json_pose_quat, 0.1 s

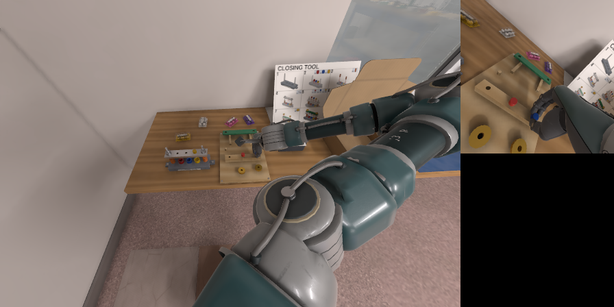R 248 -498 50, 0 0 -100, 64 -77 0, 9, tips 15 34 123, 23 58 125, 7 59 125, -10 40 64, -21 39 58. Base. Head -54 50. Camera 79 -93 570, 39 -50 -77, -80 -59 -2
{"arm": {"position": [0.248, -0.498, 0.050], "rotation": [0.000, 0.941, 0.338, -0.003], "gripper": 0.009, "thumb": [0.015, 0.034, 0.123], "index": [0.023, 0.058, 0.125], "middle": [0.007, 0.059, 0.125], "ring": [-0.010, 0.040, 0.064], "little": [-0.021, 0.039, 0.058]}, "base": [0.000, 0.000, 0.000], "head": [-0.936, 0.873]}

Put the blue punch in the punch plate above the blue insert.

{"arm": {"position": [0.248, -0.498, 0.063], "gripper": 0.000, "thumb": [0.016, 0.044, 0.120], "index": [0.022, 0.053, 0.123], "middle": [0.006, 0.054, 0.123], "ring": [-0.010, 0.040, 0.061], "little": [-0.020, 0.040, 0.055]}}
